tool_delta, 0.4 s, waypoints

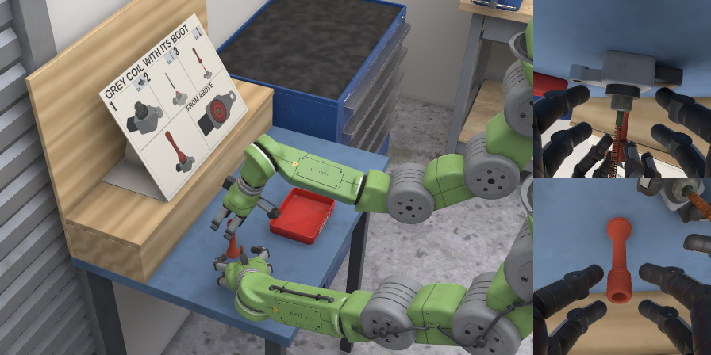R -92 1140 1204, -35 92 17, -45 0 -89, 29, tips 18 -23 146, 18 22 147, -18 22 147, -18 -22 147. L -61 1189 1128, -16 51 85, -96 10 -25, 55, tips 18 35 147, 18 -36 147, -18 -35 146, -18 35 146. Camera 1241, 0 64 77, 100 0 0

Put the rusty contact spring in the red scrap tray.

R515521455500500500494t500501500i500497500m500498500r500502500 L500500500502501501501t500501500i500499499m500499500r500501500
